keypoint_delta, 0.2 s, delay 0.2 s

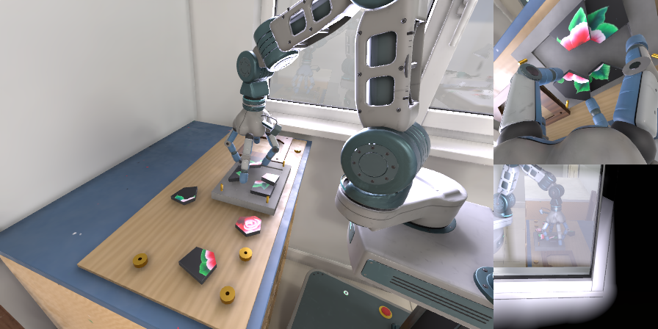R 26 331 591, 0 100 6, -98 -1 19, 66, tips 0 -43 157, 110 0 149, 0 42 157, -110 0 149. Base. Camera 393, 2 51 86, 100 -4 0

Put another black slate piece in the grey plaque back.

R500501501487500501516501496t500503499i500500500m500496499r501500500
